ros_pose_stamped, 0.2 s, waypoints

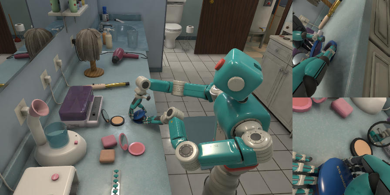R 414 -213 849, -36 14 -92, 91 28 -31, 63, tips 5 -6 81, 14 70 82, 2 68 83, -9 67 80, -18 60 72. L 334 -164 810, 10 -8 -99, -77 63 -13, 21, tips 37 -69 49, 18 -95 63, 3 -104 64, -12 -96 63, -26 -82 55. Camera 452 565 1483, -7 -83 -56, -100 7 3
right_pose: {position: {x: 0.4136, y: -0.2133, z: 0.8493}, orientation: {x: -0.596, y: -0.778, z: 0.052, w: 0.190}}
right_gripper: {position: 0.0634}
right_thumb: {thumb_x: 0.0051, thumb_y: -0.0062, thumb_z: 0.0806}
right_index: {index_x: 0.0138, index_y: 0.0698, index_z: 0.0820}
right_middle: {middle_x: 0.0017, middle_y: 0.0683, middle_z: 0.0830}
right_ring: {ring_x: -0.0092, ring_y: 0.0666, ring_z: 0.0804}
right_little: {little_x: -0.0177, little_y: 0.0601, little_z: 0.0716}
left_pose: {position: {x: 0.3344, y: -0.1636, z: 0.8102}, orientation: {x: -0.428, y: 0.901, z: -0.059, w: 0.027}}
left_gripper: {position: 0.0210}
left_thumb: {thumb_x: 0.0367, thumb_y: -0.0686, thumb_z: 0.0490}
left_index: {index_x: 0.0175, index_y: -0.0954, index_z: 0.0630}
left_middle: {middle_x: 0.0026, middle_y: -0.1036, middle_z: 0.0642}
left_ring: {ring_x: -0.0119, ring_y: -0.0962, ring_z: 0.0634}
left_little: {little_x: -0.0263, little_y: -0.0821, little_z: 0.0553}

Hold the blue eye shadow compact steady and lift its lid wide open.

right_pose: {position: {x: 0.4135, y: -0.2128, z: 0.8488}, orientation: {x: -0.597, y: -0.778, z: 0.053, w: 0.190}}
right_gripper: {position: 0.0503}
right_thumb: {thumb_x: 0.0086, thumb_y: 0.0285, thumb_z: 0.0786}
right_index: {index_x: 0.0120, index_y: 0.0447, index_z: 0.0850}
right_middle: {middle_x: 0.0032, middle_y: 0.0495, middle_z: 0.0820}
right_ring: {ring_x: -0.0079, ring_y: 0.0593, ring_z: 0.0814}
right_little: {little_x: -0.0176, little_y: 0.0608, little_z: 0.0710}
left_pose: {position: {x: 0.3348, y: -0.1635, z: 0.8086}, orientation: {x: -0.428, y: 0.902, z: -0.055, w: 0.026}}
left_gripper: {position: 0.0187}
left_thumb: {thumb_x: 0.0368, thumb_y: -0.0689, thumb_z: 0.0492}
left_index: {index_x: 0.0182, index_y: -0.0944, index_z: 0.0640}
left_middle: {middle_x: 0.0036, middle_y: -0.0996, middle_z: 0.0683}
left_ring: {ring_x: -0.0109, ring_y: -0.0952, ring_z: 0.0654}
left_little: {little_x: -0.0263, little_y: -0.0822, little_z: 0.0553}
